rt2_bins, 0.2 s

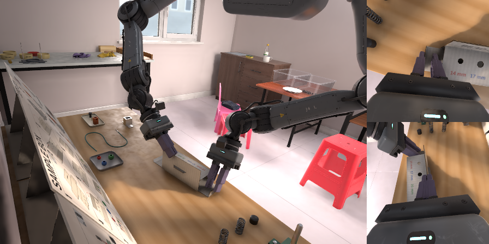R 379 -44 880, 1 79 -62, 100 1 2, 1. L 342 107 820, 50 6 -87, 1 -100 -7, 20. Base. Camera 861 403 1285, -70 -59 -41, -68 73 9

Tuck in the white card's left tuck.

0 128 128 128 128 128 128 255 127 132 130 128 119 126 201 128 128 128
